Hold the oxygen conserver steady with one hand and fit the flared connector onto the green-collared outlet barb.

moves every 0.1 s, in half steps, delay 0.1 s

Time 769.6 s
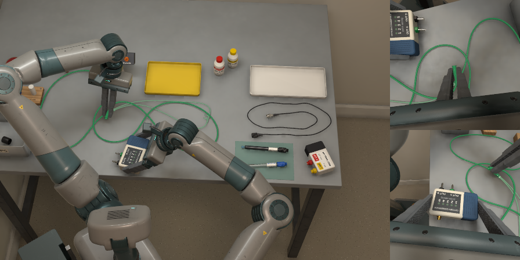C560 R441906469438576520531500595116e545886407 L419903504483595474403488520009e358825479

R507498505502522500500 L489498471501456506500e471518489
R507498507502524500500 L491498471499456506500e474514487
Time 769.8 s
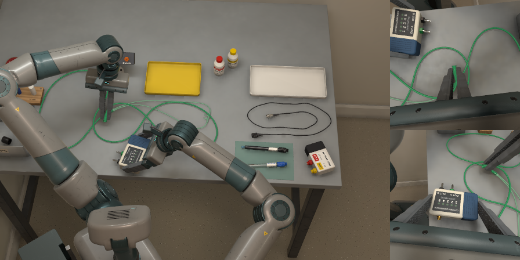C560 R442906470439576525538500593116e547884406 L418903501486595471401486503009e354827477

R507498507500522500500 L493500469498456504500e474514485
R507498507500520500500 L495500468498454504500e472518485
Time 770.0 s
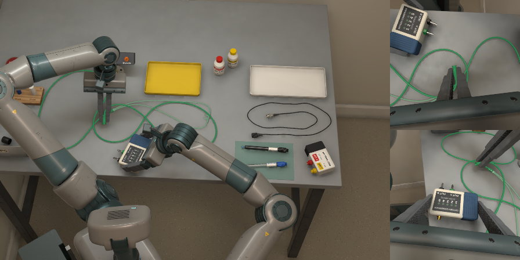C560 R442906471441575528543500590116e547883405 L417904499487595470401485493009e353828476

R505498506502516500500 L497502468498454504500e471522489
R502498502502512500500 L500504466498456504500e469528493
